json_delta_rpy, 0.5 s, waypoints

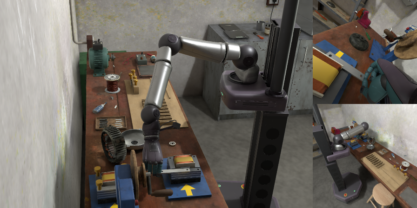R 431 457 61, -1 4 -100, -16 99 4, 0, tips 18 39 105, 19 54 107, 6 43 73, -10 40 65, -21 39 59. Base. Camera 387 1650 994, 4 -89 -46, -100 -5 2

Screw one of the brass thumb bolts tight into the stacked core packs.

{"arm": {"position": {"x": -45.0, "y": -8.7, "z": -1.0}, "rotation": {"roll": -0.1, "pitch": 0.0, "yaw": 0.0}, "grip": 0.01, "thumb": {"thumb_x": -0.3, "thumb_y": -1.6, "thumb_z": 1.6}, "index": {"index_x": -0.7, "index_y": 2.5, "index_z": 1.2}, "middle": {"middle_x": -0.1, "middle_y": 0.2, "middle_z": 1.0}, "ring": {"ring_x": 0.0, "ring_y": 0.2, "ring_z": 0.9}, "little": {"little_x": 0.1, "little_y": 0.2, "little_z": 0.8}}, "base": {"forward": 0.1, "left": -0.1, "turn_left": 0.0}}
